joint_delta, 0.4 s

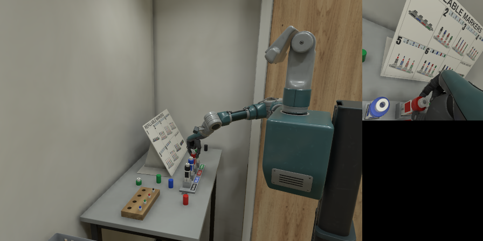R joints 81 73 -92 117 48 -66 70, 520 -292 112, -1 0 -100, 97 -26 -1, 16, tips 16 25 125, 15 65 126, 6 45 70, -10 42 61, -22 41 55. Torso joints 677. Base. Camera 1 799 617, 46 -85 -26, -88 -48 1

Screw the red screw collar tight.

R500500500499500500499493t482506500i516494500m500500499r500500500l500500500 B500500500
